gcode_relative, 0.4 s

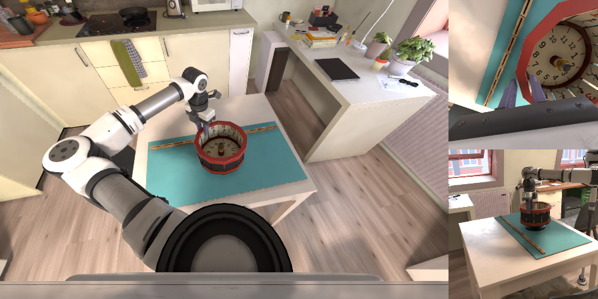R 719 90 907, 0 -1 -100, -60 -80 0, 27. Base. Head 0 54. Camera 243 0 1421, 59 0 -81, 0 -100 0

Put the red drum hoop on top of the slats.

G91 G1 X-0.5 Y0.5 Z12.9
